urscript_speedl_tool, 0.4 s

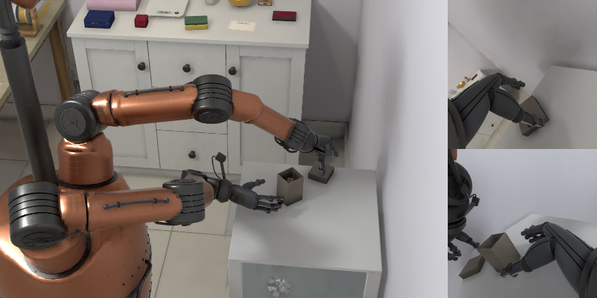R 104 1277 1380, 82 26 52, 54 0 -84, 76, tips 13 -5 104, 18 83 106, 3 84 105, -10 84 102. L 275 1280 1500, 28 96 -4, -47 10 -88, 74, tips 13 4 105, 20 -80 107, 5 -85 105, -9 -34 55. Camera 1336, -1 63 77, 100 2 0

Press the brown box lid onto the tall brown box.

speedl(in_tool([-0.003, -0.004, 0.119, 0.00, 0.00, 0.00]), a=5) # right
rq_move(39) # right
set_thumb([0.000, -0.005, -0.001]) # right
set_index([0.000, 0.000, -0.002]) # right
set_middle([0.000, -0.006, 0.000]) # right
set_ring([0.000, 0.000, 0.000]) # right
speedl(in_tool([-0.049, 0.015, 0.068, 0.04, -0.11, -0.03]), a=5) # left
rq_move(24) # left
set_thumb([0.000, 0.011, -0.001]) # left
set_index([-0.001, 0.002, 0.002]) # left
set_middle([0.000, 0.006, -0.001]) # left
set_ring([0.000, 0.000, 0.000]) # left
